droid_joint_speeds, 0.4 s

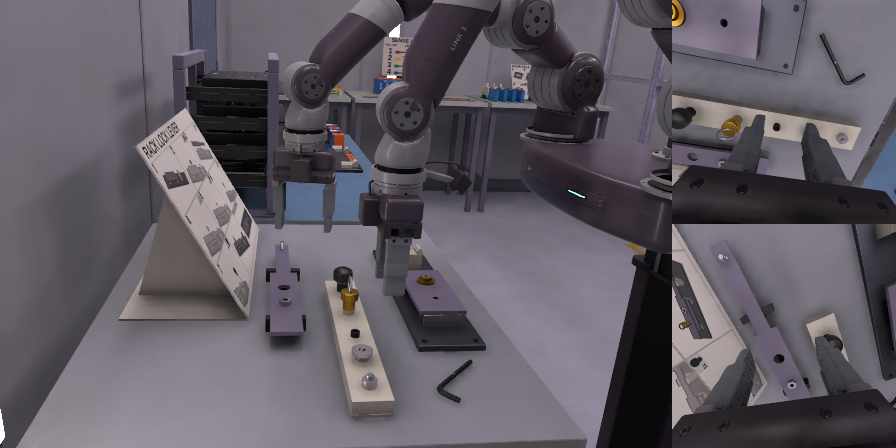R joints -14 51 9 73 0 47 -62, 542 -68 124, -1 0 -100, -97 23 1, 70. L joints -7 32 19 103 2 25 6, 438 139 114, 0 -1 -100, 0 100 -1, 44. Torso joints 797. Base. Camera 603 834 419, -12 -94 -31, -99 11 5

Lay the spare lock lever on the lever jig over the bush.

[-0.16, 0.65, -0.19, -0.70, -0.01, 0.26, -0.34, 0.26, 0.31, 0.35, -0.05, -0.38, 0.00, 0.07, -0.31, 0.53, 0.000, 0.000, 0.000, 0.000]
